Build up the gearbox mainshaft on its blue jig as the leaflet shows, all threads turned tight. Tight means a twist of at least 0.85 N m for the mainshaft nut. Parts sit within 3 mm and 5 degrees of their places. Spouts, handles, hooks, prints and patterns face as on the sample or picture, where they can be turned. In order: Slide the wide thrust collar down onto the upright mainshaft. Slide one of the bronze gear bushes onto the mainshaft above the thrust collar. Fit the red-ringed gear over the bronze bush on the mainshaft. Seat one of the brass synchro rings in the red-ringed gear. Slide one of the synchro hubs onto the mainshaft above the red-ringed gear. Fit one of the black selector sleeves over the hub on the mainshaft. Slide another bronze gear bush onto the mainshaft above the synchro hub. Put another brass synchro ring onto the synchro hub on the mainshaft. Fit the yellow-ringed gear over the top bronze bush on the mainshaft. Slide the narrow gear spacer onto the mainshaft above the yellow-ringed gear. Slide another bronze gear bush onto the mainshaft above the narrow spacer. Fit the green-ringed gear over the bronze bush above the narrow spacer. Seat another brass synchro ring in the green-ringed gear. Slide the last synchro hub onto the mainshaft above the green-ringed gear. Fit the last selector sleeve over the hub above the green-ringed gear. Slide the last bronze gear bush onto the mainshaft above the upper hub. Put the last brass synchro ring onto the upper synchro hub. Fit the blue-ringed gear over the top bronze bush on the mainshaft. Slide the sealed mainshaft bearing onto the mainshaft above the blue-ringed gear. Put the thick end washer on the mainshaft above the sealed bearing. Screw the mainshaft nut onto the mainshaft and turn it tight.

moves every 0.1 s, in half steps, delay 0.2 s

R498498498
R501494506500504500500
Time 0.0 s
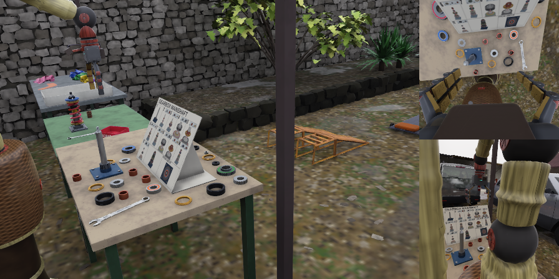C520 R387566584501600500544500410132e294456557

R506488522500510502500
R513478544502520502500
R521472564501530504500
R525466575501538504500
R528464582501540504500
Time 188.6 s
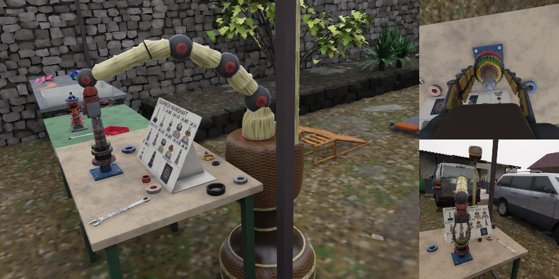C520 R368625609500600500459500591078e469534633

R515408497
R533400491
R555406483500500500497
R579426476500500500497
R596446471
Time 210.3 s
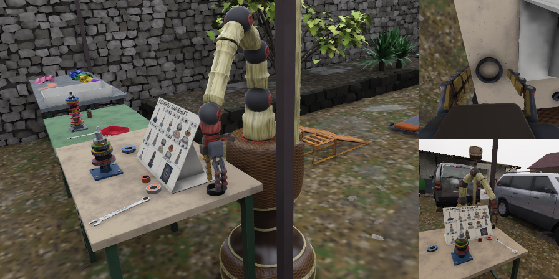C520 R495655547500600500458500591092e530511611

hold
R501502504
hold
R502498502500500500460
R500496502500500500460
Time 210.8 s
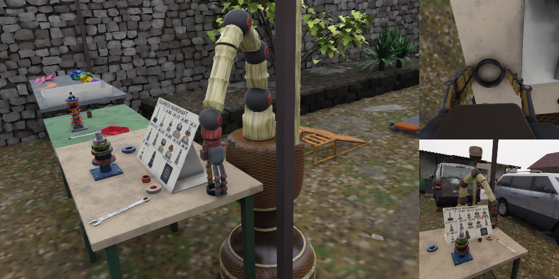C520 R495660547500600500458500591082e528513608

R500496502500500500460
R502496502500500500460
R502496502498500500490
R502496502498500500490
R500496502500500500490
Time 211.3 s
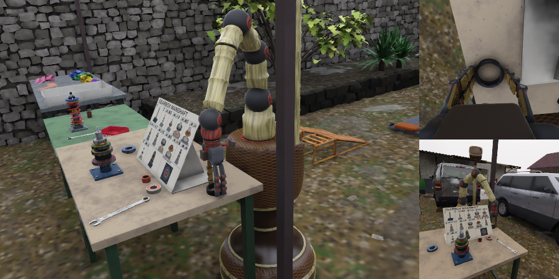C520 R495661547500600500458500591073e528513608

hold
hold
R502496502
hold
hold
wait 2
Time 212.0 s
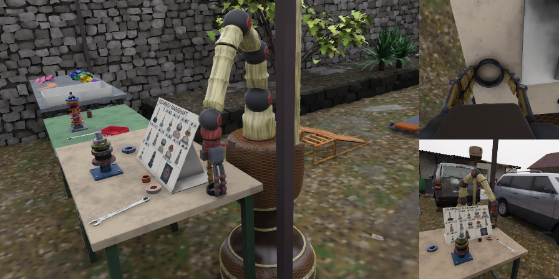C520 R495661547500600500458500591073e528513608

R502476502
R500454502
R500420500
R496400499
R483388492
R466390485
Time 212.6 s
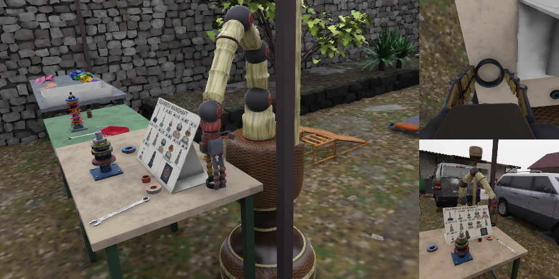C520 R495650546500600500458500591073e531510612

R443408470
R423428459
R405452455
R398464460
R394468482
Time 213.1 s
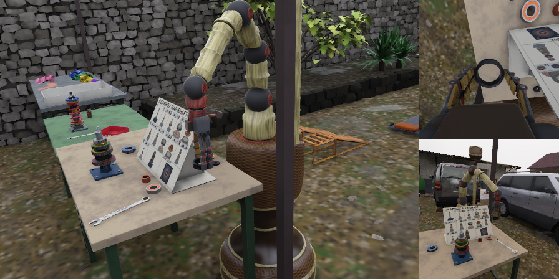C520 R483628540501600500458500591073e531505617

R393468504
R395466531
R401470553
R408470566
R413472574
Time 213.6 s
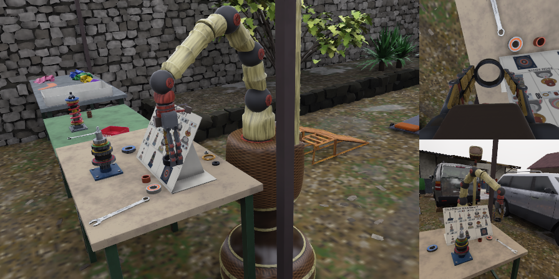C520 R456621539501600500458500591073e519509612

R414472576500500502500
R414472576
R414472576
R412472575
R412474575
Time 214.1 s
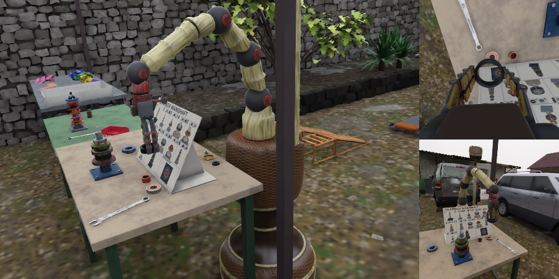C520 R435615555501600499458501591073e510509618

R412472575
R414472576
R414472576
R414474576
R414472576
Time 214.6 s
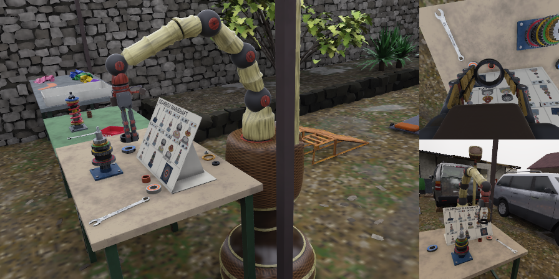C520 R410608575501600500458501591073e500512623

R414472576
R414472576
R415474574
R415474574
R418474570
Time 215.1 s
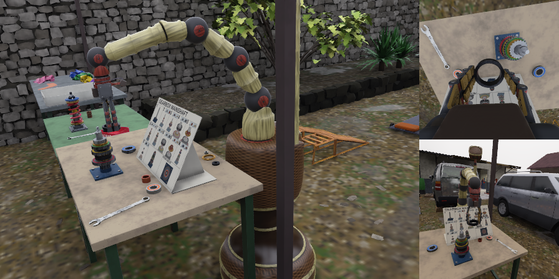C520 R387602593500600500458501591073e487518628

R427478566
R449496546
R474514527
R492514507
R502502500
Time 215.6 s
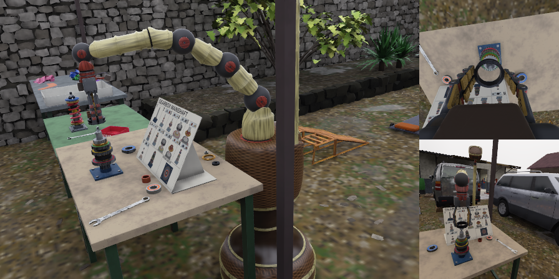C520 R370599608501600500458501591073e472528633

hold
hold
hold
hold
hold
R505496497
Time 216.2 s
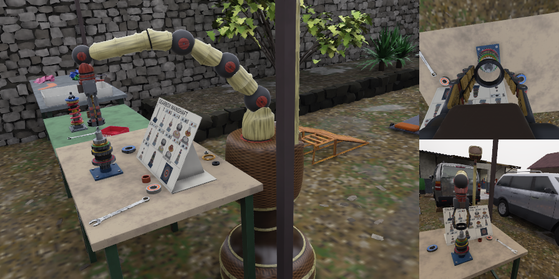C520 R368601609500600500458500591073e471529634

hold
R505496497
hold
hold
hold
R504510501
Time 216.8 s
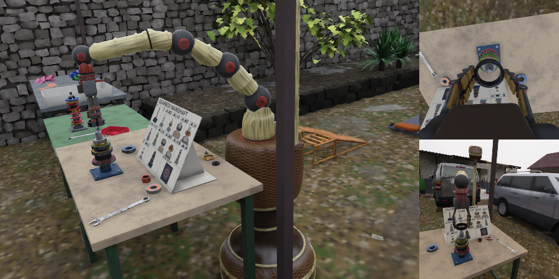C520 R368601609500600500458500591073e471529633

R504526501
R504548501
R504558499
R506560499
R504548499
R504532501
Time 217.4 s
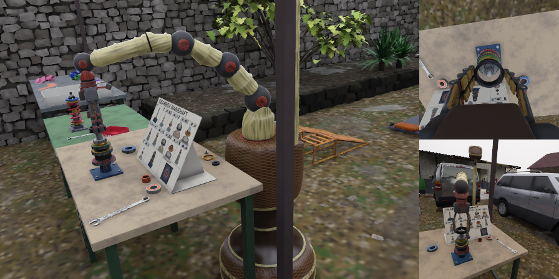C520 R369611609500600500458500591073e471531633

R504520501
R504508501
hold
hold
hold
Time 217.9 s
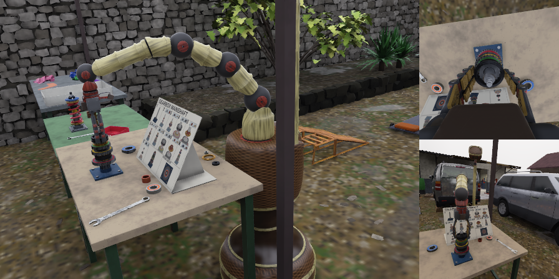C520 R369620609500600500458500591073e470532633

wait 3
R504494501
hold
hold
R504502499
R504508499
R504512501
R504510501
R504506501
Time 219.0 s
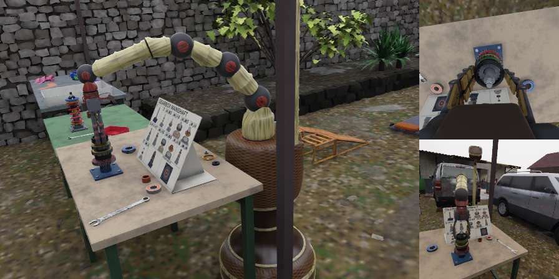C520 R369621609499600500458500591073e470532633

hold
hold
R504500499498500500514
hold
hold
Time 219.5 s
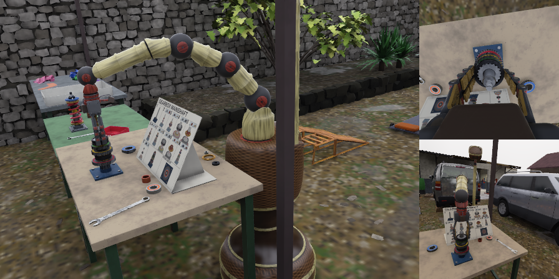C520 R369623609500600500458500591073e470533633

hold
hold
R502496500500500500500
hold
hold
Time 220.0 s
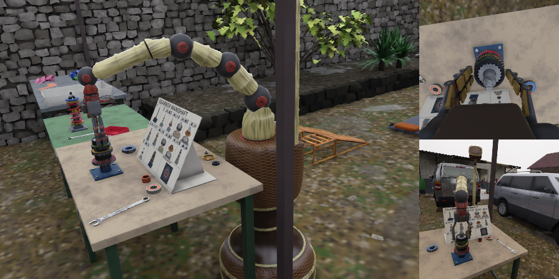C520 R369623609500600499458501591087e469533633

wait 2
R502476500
R504454501
R507420497
R518410492500502500468
R544434475
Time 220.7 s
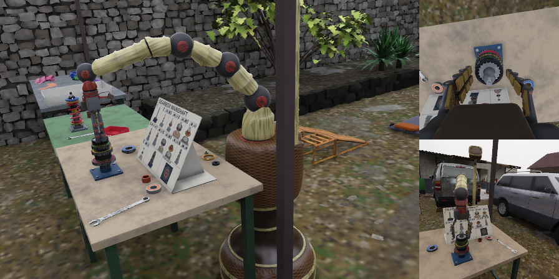C520 R369618609500600500458500591087e470532633

R572484460
R586532451502502498500
R584560450
R579574453500502500500
R579576457498502500500
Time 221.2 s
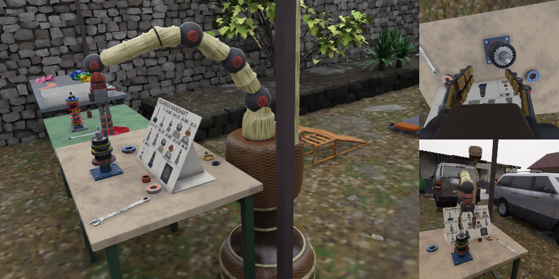C520 R381610602499600500460500591082e480522632

R579572457
R581572456498502500500
R579572455
R579574457500502498500
R574570458500502498500
